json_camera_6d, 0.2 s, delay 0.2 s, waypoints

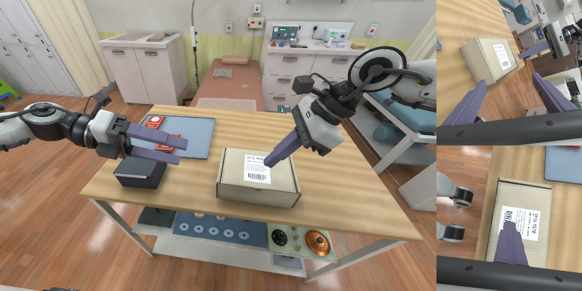R 136 42 425, -42 62 66, 14 -68 72, 0. L -98 18 396, 93 25 28, 37 -42 -83, 90. Base. Head 11 43. Camera 1268, 0 -73 -68
{"right": {"position": [0.136, 0.042, 0.425], "rotation": [-0.896, -0.399, -0.194, 0.145, -0.677, 0.722], "gripper": 0.000}, "left": {"position": [-0.098, 0.018, 0.396], "rotation": [0.092, -0.871, 0.482, 0.366, -0.421, -0.830], "gripper": 0.090}, "base": [0.000, 0.000, 0.000], "head": [0.189, 0.750]}

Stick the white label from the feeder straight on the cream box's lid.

{"right": {"position": [0.214, 0.014, 0.396], "rotation": [-0.895, -0.401, -0.193, 0.144, -0.671, 0.727], "gripper": 0.040}, "left": {"position": [-0.098, 0.018, 0.397], "rotation": [0.091, -0.871, 0.483, 0.365, -0.422, -0.830], "gripper": 0.090}, "base": [0.000, 0.000, 0.000], "head": [0.187, 0.751]}
